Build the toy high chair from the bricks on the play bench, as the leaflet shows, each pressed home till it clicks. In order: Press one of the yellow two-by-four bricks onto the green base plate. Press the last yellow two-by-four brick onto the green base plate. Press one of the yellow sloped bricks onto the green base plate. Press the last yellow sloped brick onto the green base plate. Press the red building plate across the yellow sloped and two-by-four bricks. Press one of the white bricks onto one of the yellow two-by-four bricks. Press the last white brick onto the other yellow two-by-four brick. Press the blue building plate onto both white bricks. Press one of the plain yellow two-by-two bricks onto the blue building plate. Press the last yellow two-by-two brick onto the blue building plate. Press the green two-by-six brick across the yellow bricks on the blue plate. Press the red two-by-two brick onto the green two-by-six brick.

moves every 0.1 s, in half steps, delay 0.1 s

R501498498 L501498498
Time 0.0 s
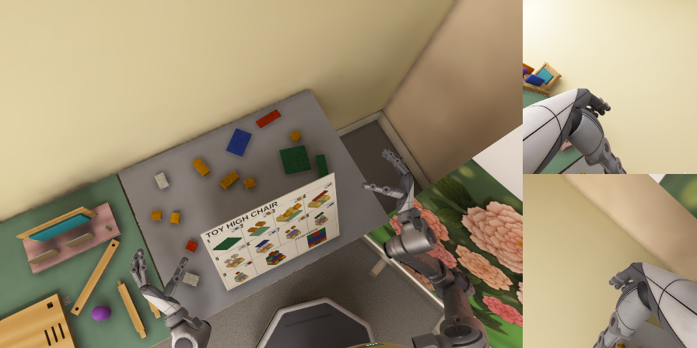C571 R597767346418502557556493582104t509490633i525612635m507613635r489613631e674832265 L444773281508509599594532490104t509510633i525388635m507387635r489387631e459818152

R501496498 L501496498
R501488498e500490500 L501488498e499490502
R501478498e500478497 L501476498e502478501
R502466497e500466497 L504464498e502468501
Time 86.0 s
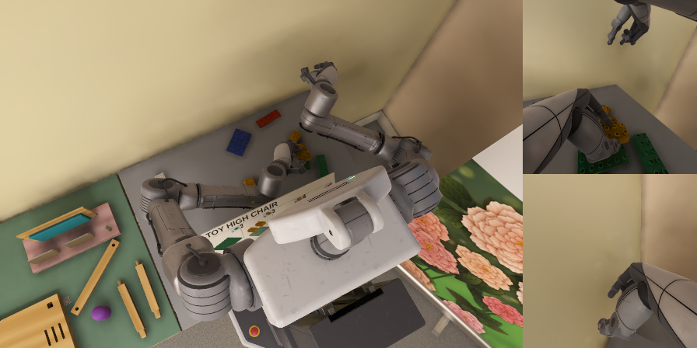C571 R553781437459573555580501560026t514521634i516580635m507547580r489543571e626775357 L548818375562577515524500403014t515470633i516429635m507452568r489454560e441761318

L503516477t504463484
L502514479503502499500t504463484e500510491
L502510483t504463484
L499508488t504463485
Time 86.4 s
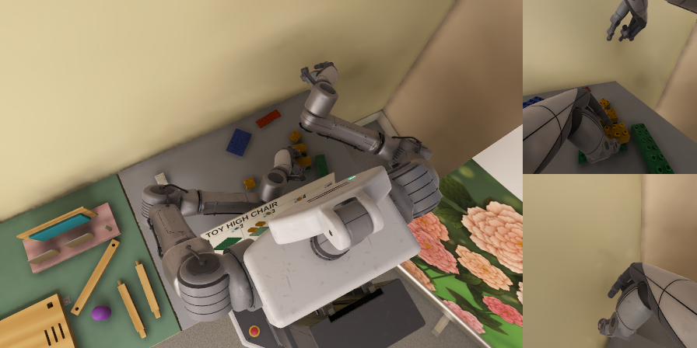C571 R553781437459573555580501560026t514521634i516580635m507547580r489543571e626775357 L549821370562577516524501403014t515470633i516429635m507452568r489454560e441765315

L501506494t504463484
L499506497t504463484
L500504500t504463484
L500504500t504463484
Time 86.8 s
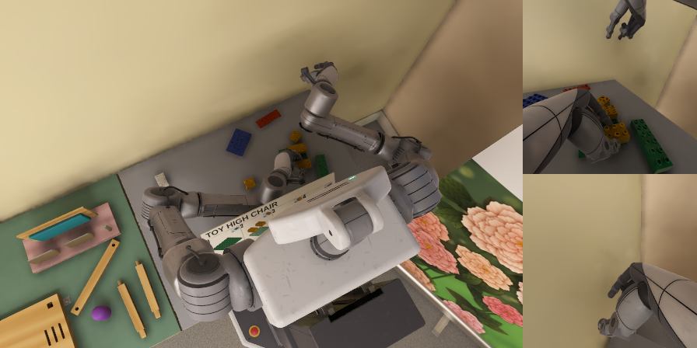C571 R553781437459573555580501560026t514521634i516580635m507547580r489543571e626775357 L549823369562577516523501403014t515470633i516429635m507452568r489454560e442766313

L499504497t504463484
L499506497t504463484
L499512497t503463485
L497516496t503463485
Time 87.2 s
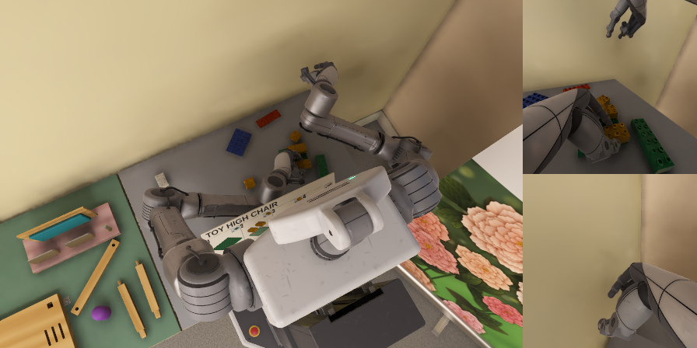C571 R553781437459573555580501560026t514521634i516580635m507547580r489543571e626775357 L549824370562577516523501403013t515470633i516429635m507452568r489454560e442766313

L499522497t503463485
L499524497t504463484i507537483
Lt504463484
Lt504463485
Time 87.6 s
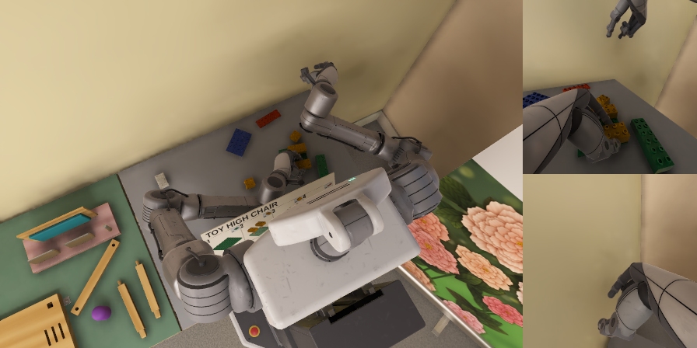C571 R553781437459573555580500560026t514521634i516580635m507547580r489543571e626775357 L549824369563576516523502403013t515469633i516429635m507452568r489454560e442767312

Lt504463485
Lt504463485
L499524497t504463485
L499528497t504463485
L499530497t504463485
Lt504463485
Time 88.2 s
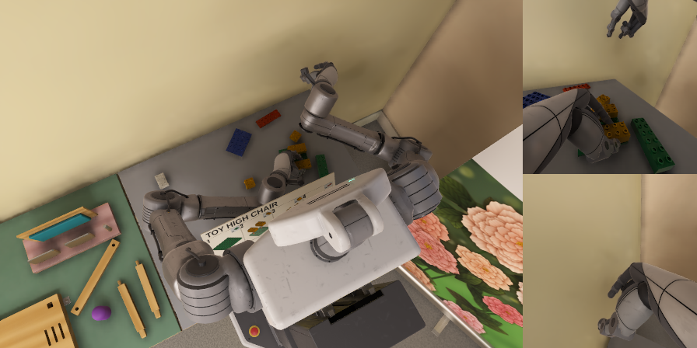C571 R553781437459573555580500560026t514521634i516580635m507547580r489543571e626775357 L549825369563576516523502403013t515469633i517429635m507452568r489454560e442767312

Lt504463485
Lt504463485
Lt504463485
L499526497t504463485
L499530497t504463485e509504500
L499532497t504463485
Lt504463485
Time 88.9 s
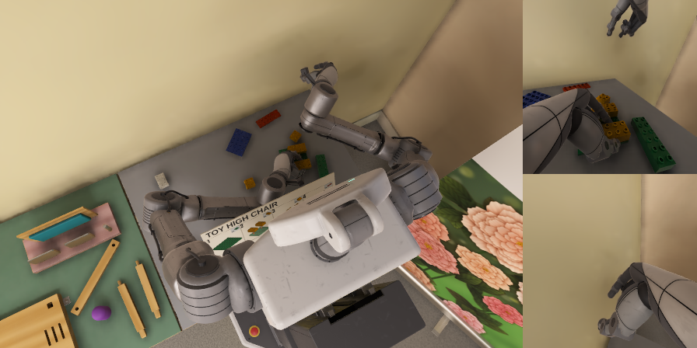C571 R553781437459573555580500560026t514521634i516580635m507547580r489543571e626775357 L549826369563576516523502403013t515469633i517429635m507452568r489454560e442768312

Lt504463485
Lt504463485
Lt504463485
L498526499t504463485
L498530499t504463485
L499532497t504463485
Lt504463484
Lt504463484
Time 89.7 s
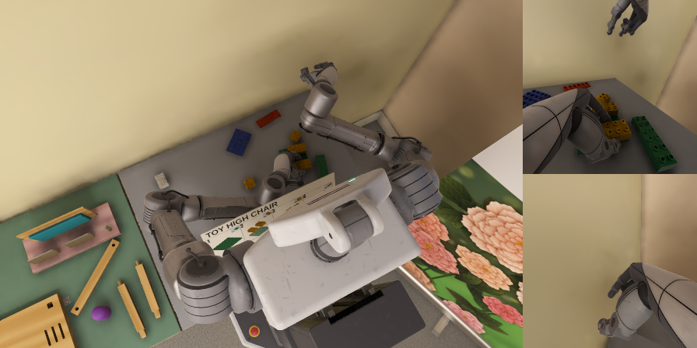C571 R553781437459573555580500560026t514521634i516580635m507547580r489543571e626775357 L549826369563576517523502403013t515470633i518429635m507452568r489454560e443768312

Lt504463484
L499530497t504463484
L499518497t504463484
L499498497t504463484
L499486497t504463484
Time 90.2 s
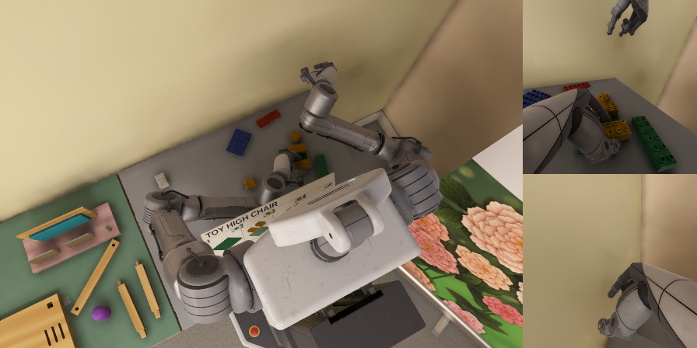C571 R553781437459573555580500560026t514521634i516580635m507547580r489543571e626775357 L549826369563576516524501403013t515470633i518429635m507452568r489454560e443768312

L499482497t504462484e496486513
L500482496t504462484
L500490496t504462484
Lt504462484
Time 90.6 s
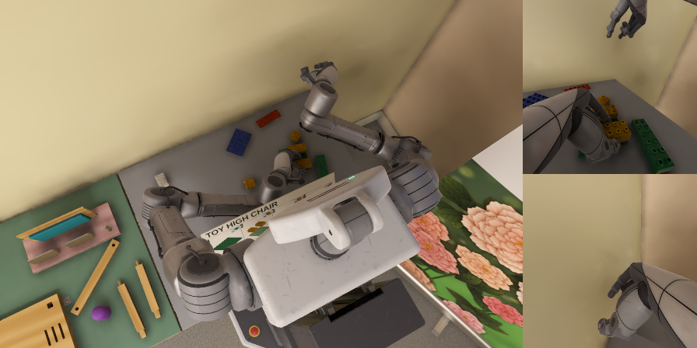C571 R553781437459573555580501560026t514521634i516580635m507547580r489543571e626775357 L549823369562577516523501403014t515470633i517429635m507452568r489454560e442766313

L499500497t504462484
Lt504462484
Lt504462484
L500500496t504462484
L502500496t504462484
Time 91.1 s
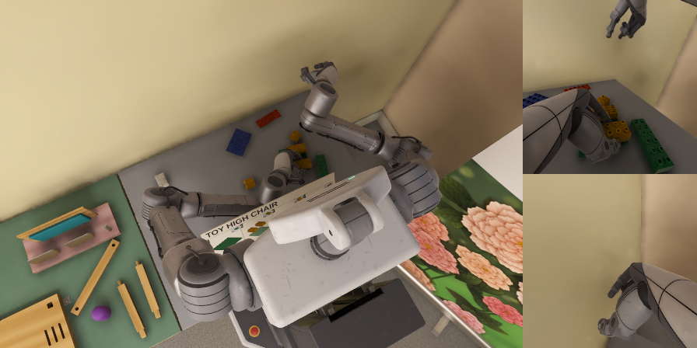C571 R553781437459573555580501560026t514521634i516580635m507547580r489543571e626775357 L549823369562577516523501403014t515470633i517429635m507452568r489454560e442766313

Lt504462484
L500500500t504462484
L499500502t504462484
Lt504462484
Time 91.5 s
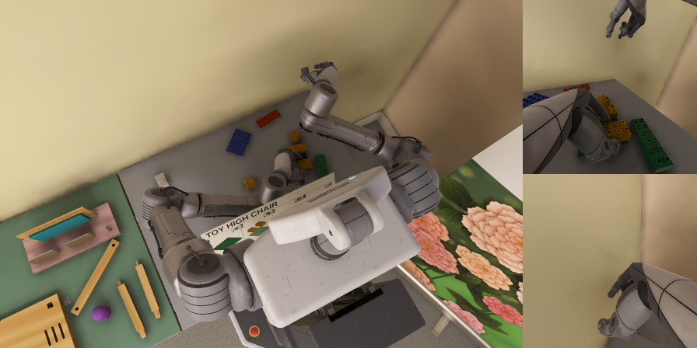C571 R553781437459573555580501560026t514521634i516580635m507547580r489543571e626775357 L549824369562577516523501403014t515470633i517429635m507452568r489454560e442766313

L498498499t504462484
L496498498t504462484
L495500497t504462484
L496500494t504462484
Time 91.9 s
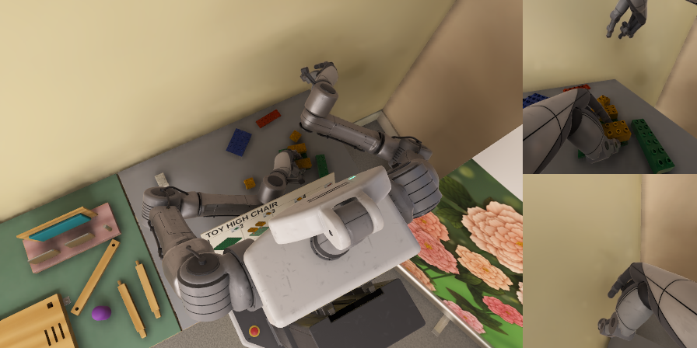C571 R553781437459573555580501560026t514521634i516580635m507547580r489543571e626775357 L549824370562577516523501403014t515470633i517429635m507452568r489454560e442766313

Lt504462484
L502502496t504462484
L503506499t504462484
L501510498t504462484
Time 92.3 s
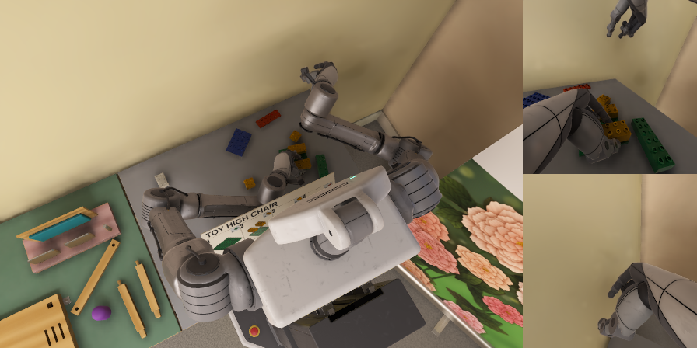C571 R553781437459573555580501560026t514521634i516580635m507547580r489543571e626775357 L549824369562577516523501403014t515470633i517429635m507452568r489454560e442766313

L498512499t504462484
L499512497t503462484
L499510497t504462484
L499510497t503462484
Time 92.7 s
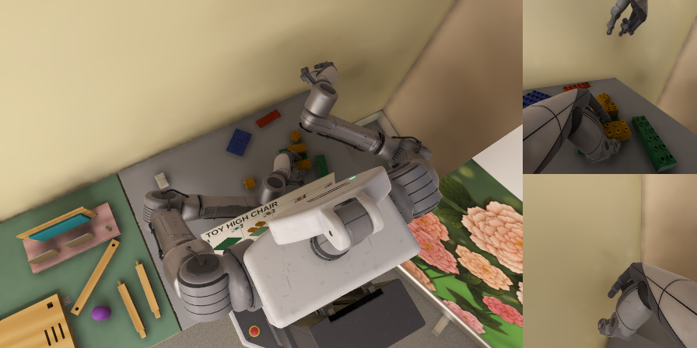C571 R553781437459573555580500560026t514521634i516580635m507547580r489543571e626775357 L549826369562576516523501403014t515470633i517429635m507452568r489454560e442767312

Lt504462484
Lt503462484
Lt503462484
L499502497t503462484
L499488497t503462484e496488512
L499480497t503462484
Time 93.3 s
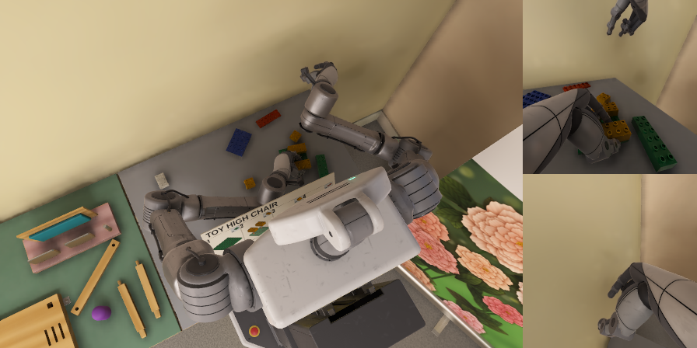C571 R553781437459573555580501560026t514521634i516580635m507547580r489543571e626775357 L549826369562576516523501403014t515470633i517429635m507452568r489454560e442768312

L501476498t503462484
L497478505t503462484
L495476520t503462484
L491476527t503462484
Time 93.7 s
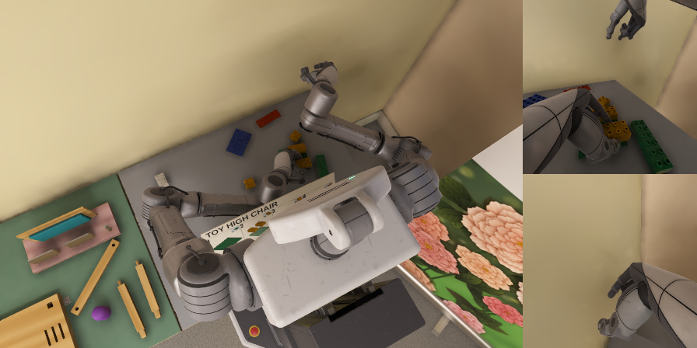C571 R553781437459573555580501560026t514521634i516580635m507547580r489543571e626775357 L549822370562577516523501403014t515470633i517429635m507452568r489454560e441765314

L493480523t503462484e494478521
L496484513t503462484
L497490505t503462484
L498494499t503462484
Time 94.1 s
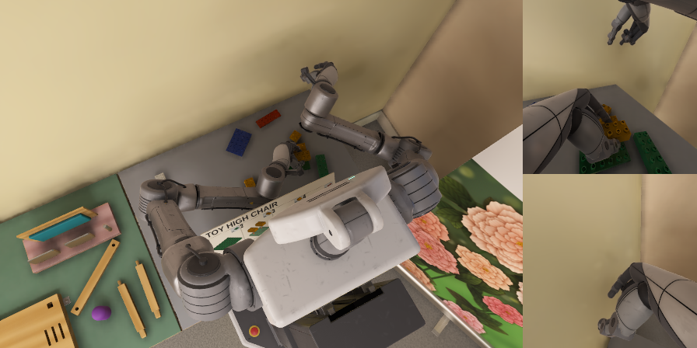C571 R553781437459573555580501560026t514521634i516580635m507547580r489543571e626775357 L547818375562577516523501403014t515470633i517429635m507452568r489454560e440761317

Lt503462484
L499498497t503462484
Lt503462484
Lt503462484
Lt503462484
Lt503462484
Lt503462484
Lt503462484
L502506492t503462484
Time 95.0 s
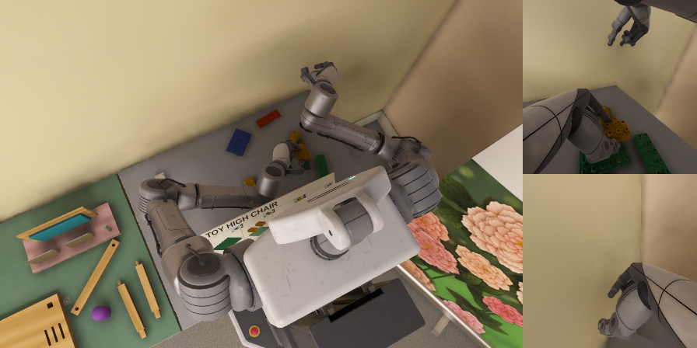C571 R553781437459573555580501560026t514521634i516580635m507547580r489543571e626775357 L547818375562577516523501403014t515470633i517429635m507452568r489454560e440761318

L505518482501500498500t503462484
L505524476502500496500t503462484
L505524478504500497500t503462484
L503522481504500497500t503462484e504518479
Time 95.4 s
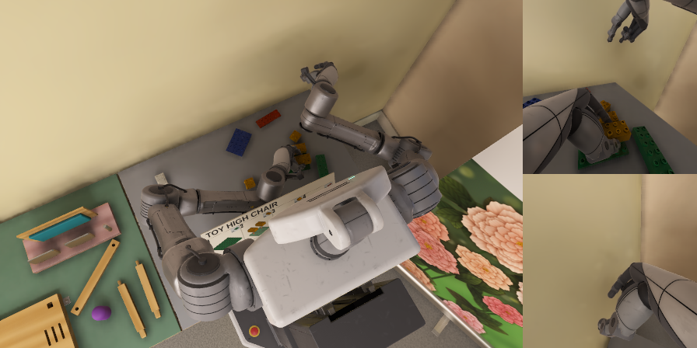C571 R553781437459573555580501560026t514521634i516580635m507547580r489543571e626775357 L548821372563576516523501403014t515470633i517429635m507452568r489454560e441764314

L504518484502502496500t503462484e504514484
L501512489502502496500t502462484e501510489
L501508494t502462484e501506494
Lt502462484
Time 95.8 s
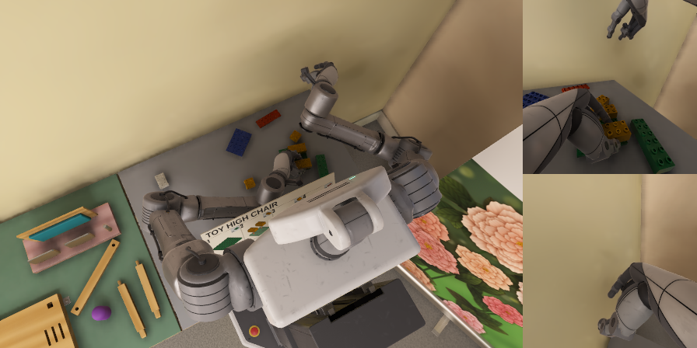C571 R553781437459573555580501560026t514521634i516580635m507547580r489543571e626775357 L549825370565574517522503403014t515470633i517429635m507452568r489454560e442768311

L502502496t502462484
L502502496t502462484
L501500498t502462484
L500500500t502462484
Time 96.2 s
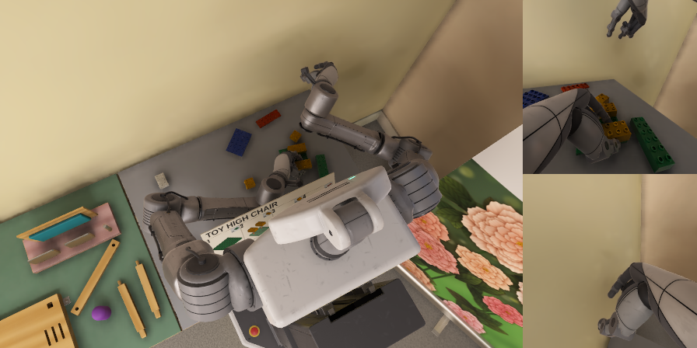C571 R553781437459573555580501560026t514521634i516580635m507547580r489543571e626775357 L549826370565574517522503403014t515470633i517429635m507452568r489454560e442769310

L499500502t502462484
L497498501t502462484
L496500500t502462484
L496500498t502462484
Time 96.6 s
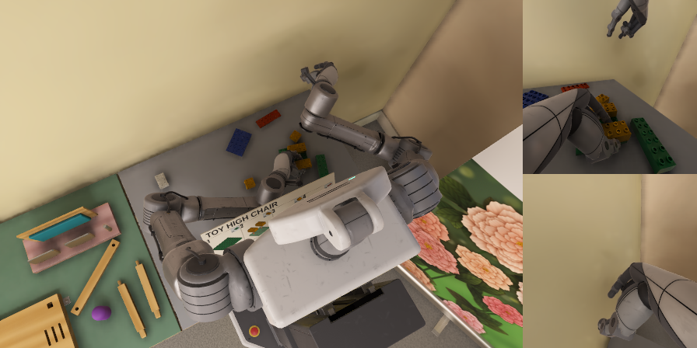C571 R553781437459573555580501560026t514521634i516580635m507547580r489543571e626775357 L549826370565574517522503403014t515470633i517429635m507452568r489454560e442769310

L497500496t502462484
L498500495t502462484
L499500493t502462484
L501500494t502462484
Lt502462484
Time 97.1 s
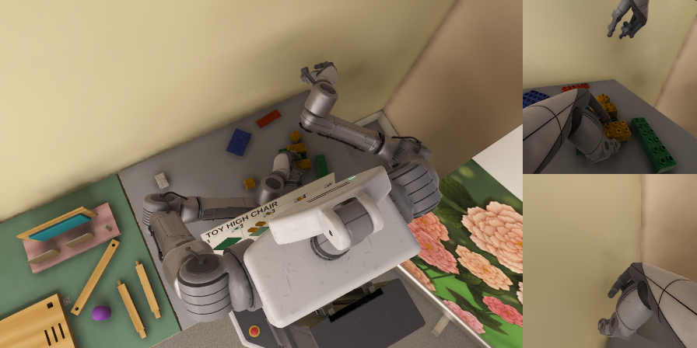C571 R553781437459573555580501560026t514521634i516580635m507547580r489543571e626775357 L549826370565574517522503403014t515470633i517429635m507452568r489454560e442769310

L501502498t502462484
L500504500t502462484
L500508500t502462484
L500514500t502462484
L501520498t502462484
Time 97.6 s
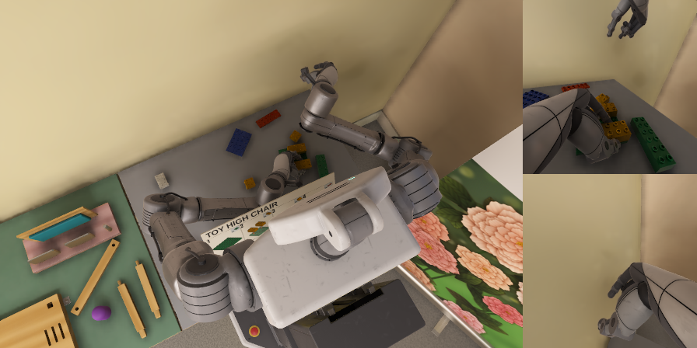C571 R553781437459573555580500560026t514521634i516580635m507547580r489543571e626775357 L549826370565574517522503403014t515470633i517430635m507452568r489454560e442769310

L501524498t504462484
L500526500t504462484e508508497
L500526500t504462484e509506500
Lt504462484e507506499
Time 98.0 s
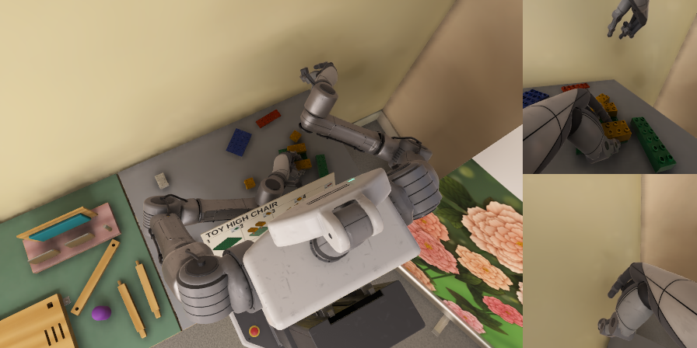C571 R553781437459573555580500560026t514521634i516580635m507547580r489543571e626775357 L549826370566573518522503403013t515470633i518430634m507452568r489454560e442769309

Lt504462484
Lt504462484
L501518498t504462484
L501504498t504462484
L500496500t504462484
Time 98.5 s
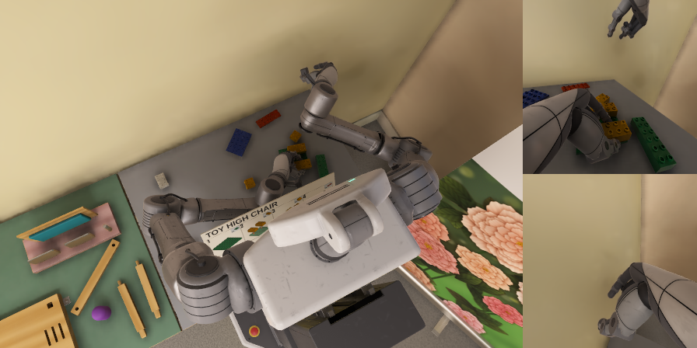C571 R553781437459573555580500560026t514521634i516580635m507547580r489543571e626775357 L549826370566573518523503403013t515470633i518430634m507452568r489454560e442769309

L501490498t504462484
L499484506t504462484e498486513
L494476521t504462484e495478522
L491474527t504462484e495476524
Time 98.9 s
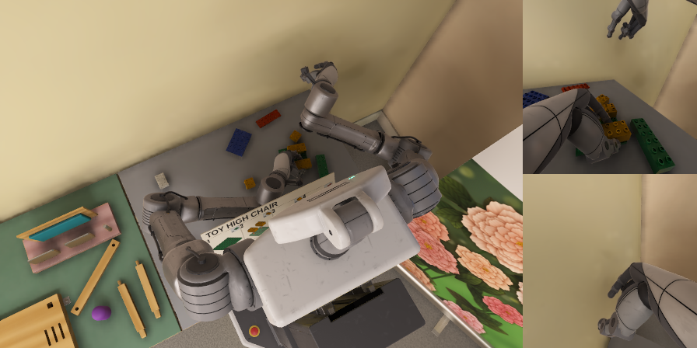C571 R553781438459573555580501560026t514521634i516580635m507547580r489543571e626775357 L549825370565574517523503403014t515470633i517429635m507452568r489454560e442768311

L492478521t504462484e496482518
L496482512t504462484e496488512
L497490505t504462484e499494506
Lt504462484e501496503
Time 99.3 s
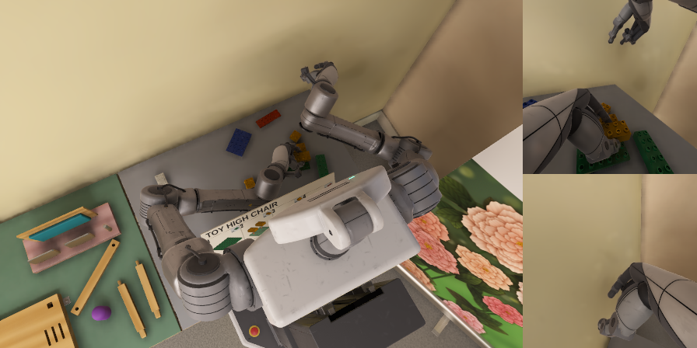C571 R553781437459573555580501560026t514521634i516580635m507547580r489543571e626775357 L548820375565574517522502403014t515470633i517429635m507452568r489454560e440764314

Lt504462484
Lt504462484
Lt504462484
Lt504462484
Lt504462484
Lt504462484
Lt504462484
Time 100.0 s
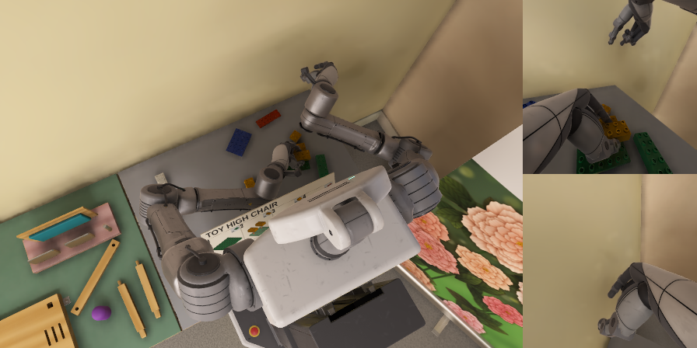C571 R553781437459573555580501560026t514521634i516580635m507547580r489543571e626775357 L548820376565574517522503403014t515470633i517429635m507452568r489454560e440764315

Lt504462484
L502502492t504462484
L503510481t504462484
L504516475t504462484
L503516477502498501500t504463484
L503512481t504463484
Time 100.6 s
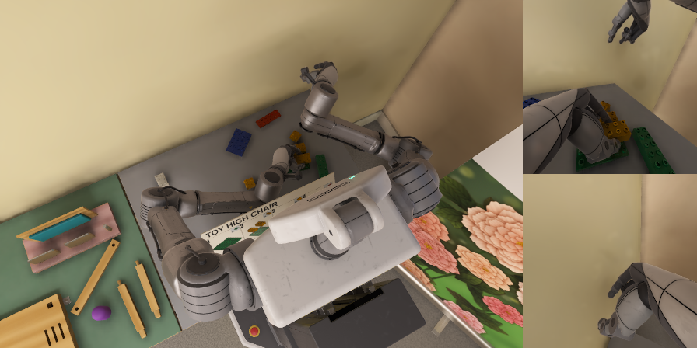C571 R553781437459573555580501560026t514521634i516580635m507547580r489543571e626775357 L548822373565574517522503403014t515470633i517429635m507452568r489454560e441766312

L502510483t504462485e504504497
L502508487t503462485e501500503
L500506496t503462484e502502501
L501506498t504462484e503504499
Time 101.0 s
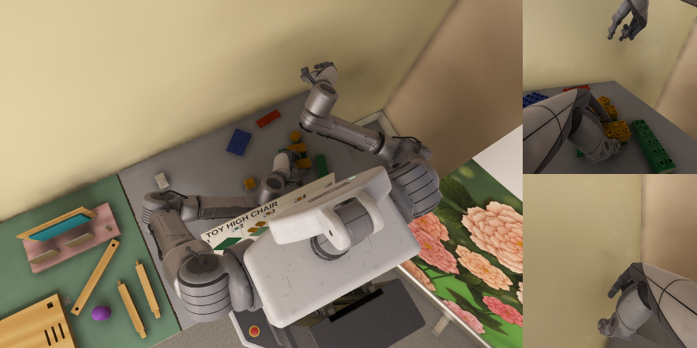C571 R553781437459573555580501560026t514521634i516580635m507547580r489543571e626775357 L549824370564574518523503403014t515470634i517430635m507452568r489454560e442768311

L500504500499500502500t503462484e504502502
Lt503462484
Lt503462484
Lt503462484
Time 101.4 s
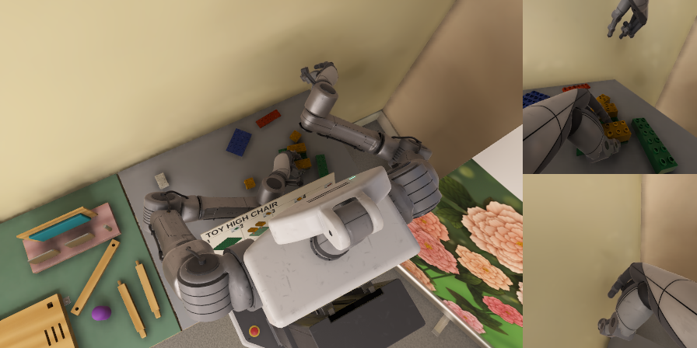C571 R553781437459573555580501560026t514521634i516580635m507547580r489543571e626775357 L549826370564575518523503403014t515470634i517430635m507452568r489454560e442768311

L497498496t503462484
Lt503462484
L498500495t503462484
Lt503462484
L500500496t503462484
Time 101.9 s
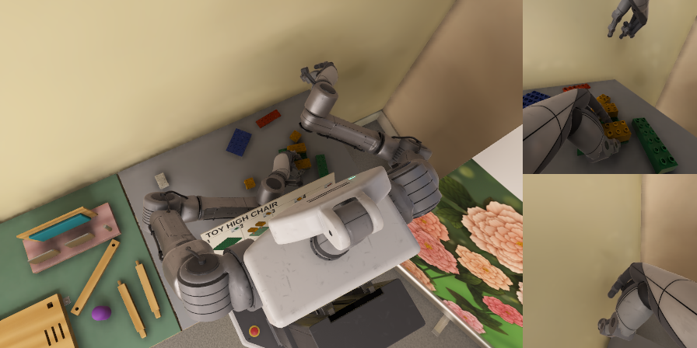C571 R553781437459573555580501560026t514521634i516580635m507547580r489543571e626775357 L549826370564575518523503403014t515470634i517430635m507452568r489454560e442768310

L502500496t503462484
L503500499t503462484
Lt503462484
L502500501t503462484
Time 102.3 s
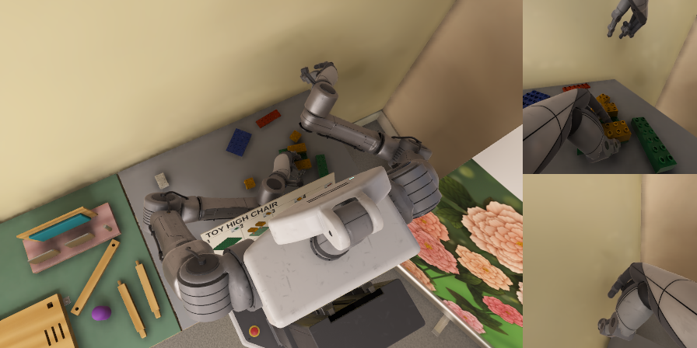C571 R553781437459573555580501560026t514521634i516580635m507547580r489543571e626775357 L549826370564575518523503403014t515470634i517430635m507452568r489454560e442769310

L499502502t503462484
L498504499t503462484
L496508498t503462484
L496514498t503462484
